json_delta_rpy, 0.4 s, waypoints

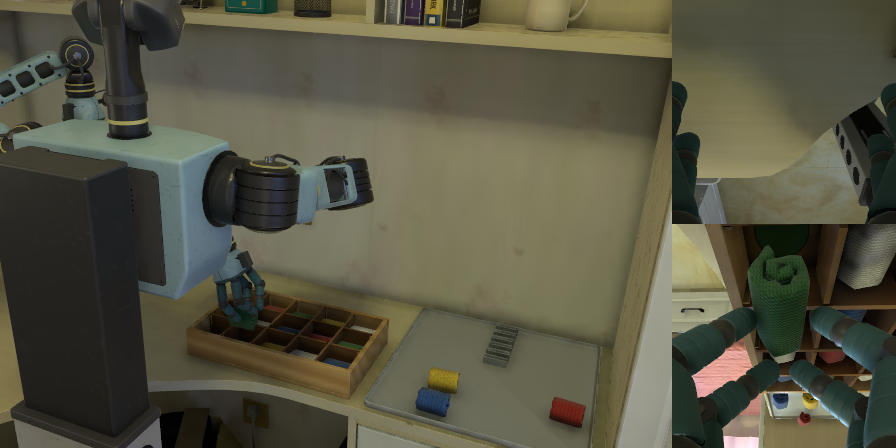R 299 -63 120, 0 -42 -91, 100 0 0, 31, tips 19 -23 130, 19 24 131, -19 11 127, -19 -10 128. L 311 342 394, 0 0 -100, 0 -100 0, 112, tips 19 66 131, 19 -66 131, -19 -66 131, -19 66 131. Base. Camera -772 -703 808, 86 36 -37, 40 -92 3

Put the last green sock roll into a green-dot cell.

{"right": {"position": {"x": -1.0, "y": -1.1, "z": -34.9}, "rotation": {"roll": -0.1, "pitch": 0.1, "yaw": 0.5}, "grip": 0.15, "thumb": {"thumb_x": 0.0, "thumb_y": 6.0, "thumb_z": -1.0}, "index": {"index_x": 0.0, "index_y": -11.0, "index_z": -3.0}, "middle": {"middle_x": 0.0, "middle_y": -0.3, "middle_z": -0.1}, "ring": {"ring_x": 0.0, "ring_y": 0.1, "ring_z": 0.0}}, "left": {"position": {"x": 0.1, "y": -0.2, "z": 0.0}}, "base": {"forward": 0.0, "left": -0.1, "turn_left": 0.0}}
